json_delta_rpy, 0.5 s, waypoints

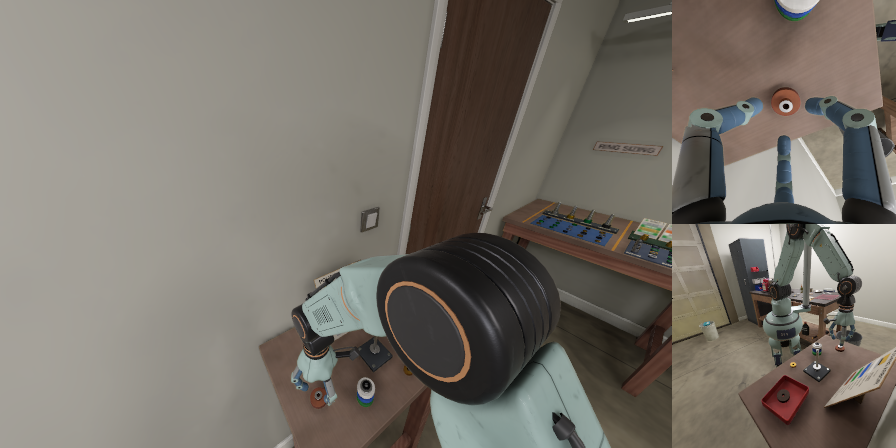R 398 224 65, 1 -1 -100, -88 47 -1, 56, tips 0 -36 147, 31 18 147, -31 18 147. Base. Camera 63 204 702, 89 -6 -45, -7 -100 0

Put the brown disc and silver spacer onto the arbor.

{"arm": {"position": {"x": -2.2, "y": 3.0, "z": -50.0}, "rotation": {"roll": 0.7, "pitch": -0.1, "yaw": 0.7}, "thumb": {"thumb_x": 0.0, "thumb_y": 0.5, "thumb_z": 0.0}, "index": {"index_x": -0.5, "index_y": 0.4, "index_z": -0.1}, "middle": {"middle_x": 0.0, "middle_y": 0.1, "middle_z": -0.1}}, "base": {"forward": -0.3, "left": 0.1, "turn_left": 0.0}}
